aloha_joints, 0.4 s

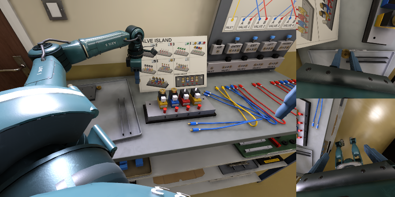R joints 126 25 -89 102 -54 98 -99, 349 -51 1206, 0 0 -100, 0 -100 0, 110. L joints 95 78 -89 89 -90 95 149, 433 492 1019, 1 1 -100, -67 -74 -1, 25. Torso joints 415. Base. Head 46 40. Camera 89 61 1352, 54 55 -64, 72 -70 0
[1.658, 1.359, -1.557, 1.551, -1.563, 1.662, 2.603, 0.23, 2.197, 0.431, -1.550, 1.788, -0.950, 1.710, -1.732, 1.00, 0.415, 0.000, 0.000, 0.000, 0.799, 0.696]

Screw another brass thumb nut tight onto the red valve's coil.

[1.679, 1.164, -1.505, 1.572, -1.532, 1.734, 2.709, 0.01, 2.197, 0.431, -1.550, 1.788, -0.950, 1.710, -1.733, 1.00, 0.415, 0.000, 0.000, 0.000, 0.797, 0.696]
